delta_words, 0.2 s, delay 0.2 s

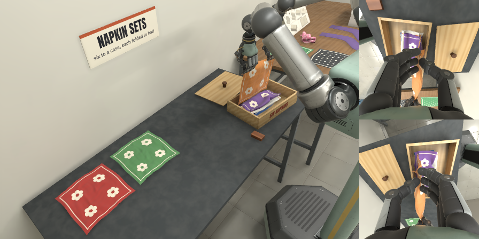R 436 672 1289, 0 100 0, 62 0 -78, 0, tips 0 -7 143, 23 6 146, 0 10 146, -23 7 146. L 283 671 1172, 0 100 1, -63 0 78, 0, tips 0 8 144, 23 -6 146, 0 -9 145, -23 -6 145. Base. Camera 934, -6 64 77, 100 9 0

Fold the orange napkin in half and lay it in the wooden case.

R right 16 down 27 near 19 tipaway 0t500503499i500500500m500490496r500500500 L right 16 down 28 near 20 tipaway 0 open 1t500496498i500500500m500508496r500500500 B500500500
